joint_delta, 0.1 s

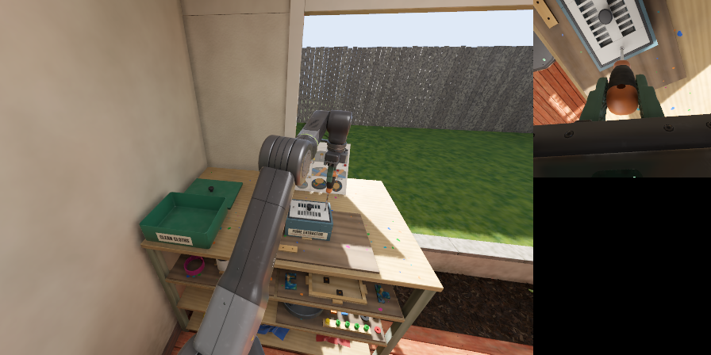R joints 51 56 26 0 98 -85, 448 -581 1147, -1 0 -100, 57 -82 0, 31. Torso joints 512. Camera -87 -41 1577, 77 -37 -52, -43 -90 0

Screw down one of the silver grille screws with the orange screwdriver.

R501502500502496800490
